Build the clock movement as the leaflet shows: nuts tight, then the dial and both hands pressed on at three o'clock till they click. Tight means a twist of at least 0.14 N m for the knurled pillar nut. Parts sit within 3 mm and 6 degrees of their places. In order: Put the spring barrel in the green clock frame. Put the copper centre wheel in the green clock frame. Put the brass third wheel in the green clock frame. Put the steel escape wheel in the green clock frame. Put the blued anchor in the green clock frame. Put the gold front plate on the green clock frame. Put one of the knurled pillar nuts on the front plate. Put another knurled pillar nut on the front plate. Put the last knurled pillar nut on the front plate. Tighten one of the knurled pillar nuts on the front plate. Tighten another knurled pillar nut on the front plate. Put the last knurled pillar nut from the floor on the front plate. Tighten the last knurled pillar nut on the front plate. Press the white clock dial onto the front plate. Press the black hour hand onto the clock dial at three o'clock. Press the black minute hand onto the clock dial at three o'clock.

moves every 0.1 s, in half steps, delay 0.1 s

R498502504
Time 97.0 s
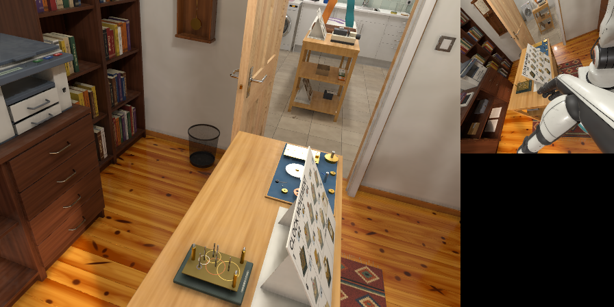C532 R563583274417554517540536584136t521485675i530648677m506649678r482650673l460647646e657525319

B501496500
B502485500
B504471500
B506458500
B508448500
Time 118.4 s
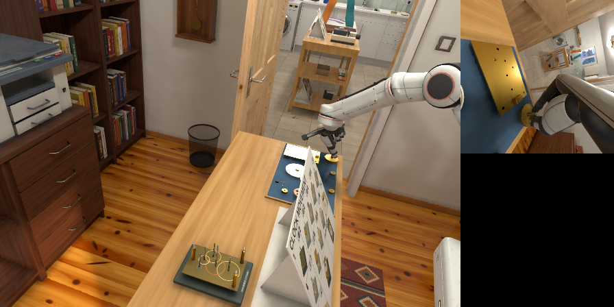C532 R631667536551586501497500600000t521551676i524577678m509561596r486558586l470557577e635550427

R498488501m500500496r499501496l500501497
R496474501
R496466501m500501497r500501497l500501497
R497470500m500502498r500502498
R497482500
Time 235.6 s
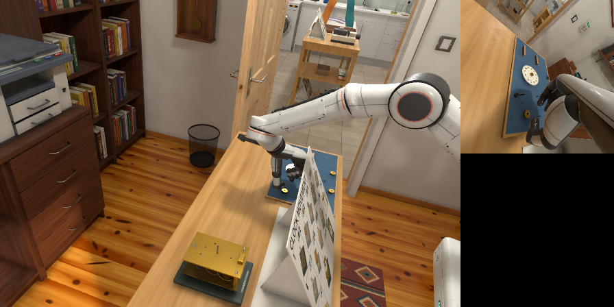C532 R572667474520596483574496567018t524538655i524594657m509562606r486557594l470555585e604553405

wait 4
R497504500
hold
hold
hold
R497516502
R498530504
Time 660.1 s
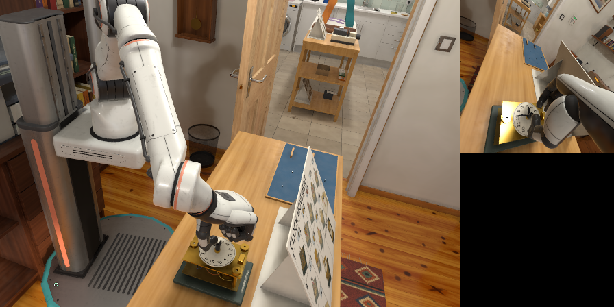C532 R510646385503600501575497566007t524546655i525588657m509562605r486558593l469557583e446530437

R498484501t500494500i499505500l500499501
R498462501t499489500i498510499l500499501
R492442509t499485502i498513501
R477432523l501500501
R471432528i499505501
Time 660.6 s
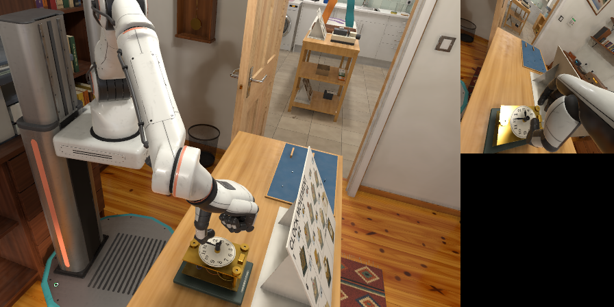C532 R509637386503600501575497566025t523534656i523599657m509562606r486557594l469556584e444527440

R477438523
R487456516
R493480508
hold
hold
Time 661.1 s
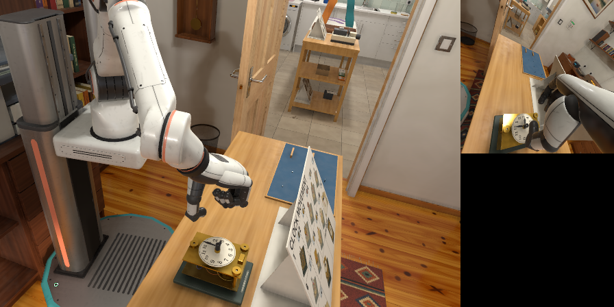C532 R504626391503600501575497566030t523531657i523602658m509562606r486557594l470556585e439520448

hold
hold
hold
hold
hold
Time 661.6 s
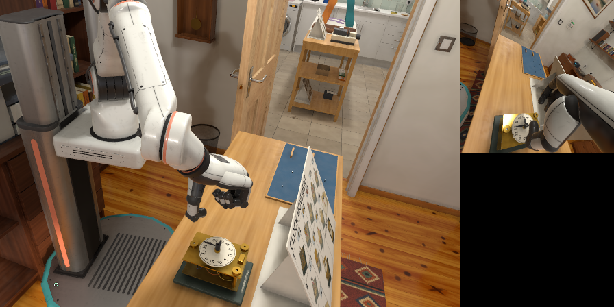C532 R504626390503600501575497566030t523531657i523602658m509562606r486557594l470556585e440520447

hold
hold
hold
hold
hold
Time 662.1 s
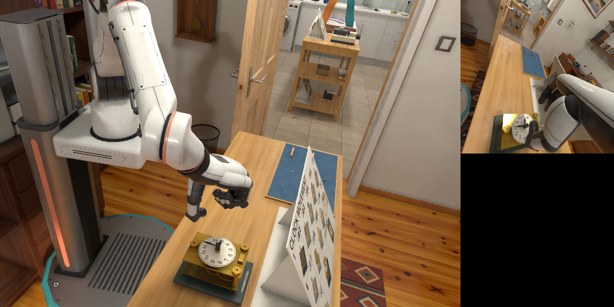C532 R504626390502600501575497566030t523531657i523602658m509562606r486557594l470556585e440520447

done
